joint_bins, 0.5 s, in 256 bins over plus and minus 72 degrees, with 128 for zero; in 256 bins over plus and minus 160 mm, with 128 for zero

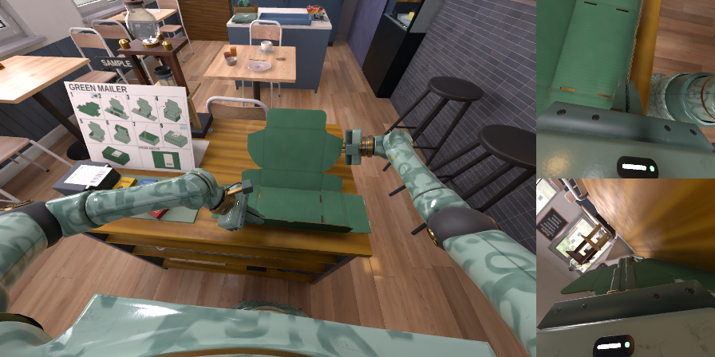R joints 56 21 -31 45 132 -86 56, 635 -141 904, 20 92 -34, -53 -18 -83, 0. L joints 51 47 -72 122 82 -60 -10, 367 55 858, 6 -64 -76, -100 0 -9, 3. Torso joints 317. Base. Head 6 53. Camera 148 7 1345, 60 6 -80, 10 -100 0

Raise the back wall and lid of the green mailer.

119 137 132 157 136 112 118 0 125 129 129 131 120 129 130 0 128 128 128 128 128 128
